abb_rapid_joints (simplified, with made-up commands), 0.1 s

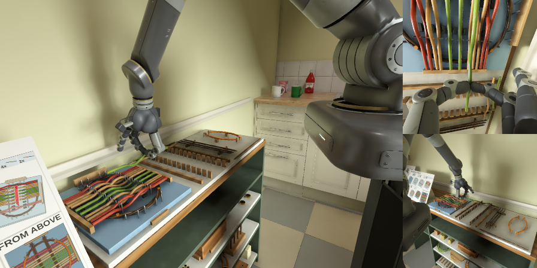R joints -14 44 -27 103 11 34 -8, 643 -110 104, 14 -16 -98, 91 -37 19, 1, tips 0 -13 158, 30 101 174, 0 11 160, -30 102 173. Torso joints 839. Base. Camera 309 518 390, 20 -93 -31, -98 -20 -4
MoveAbsJ [-14.0,43.5,-26.9,102.8,11.5,34.0,-7.7], v10, fine, tool0;
g_MoveTo 0.5;
Set_thumb [0.0,-12.6,158.0];
Set_index [30.3,100.7,174.0];
Set_middle [0.0,11.2,160.1];
Set_ring [-30.3,102.1,173.2];
Set_torso [838.9];
Set_base [0.0,0.0,0.0];

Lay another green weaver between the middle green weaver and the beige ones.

MoveAbsJ [-20.5,45.5,-28.6,100.0,10.6,36.1,-1.8], v400, fine, tool0;
g_MoveTo 0.0;
Set_thumb [0.0,-7.4,154.8];
Set_index [30.3,98.4,174.9];
Set_middle [0.0,3.7,155.8];
Set_ring [-30.3,98.2,174.6];
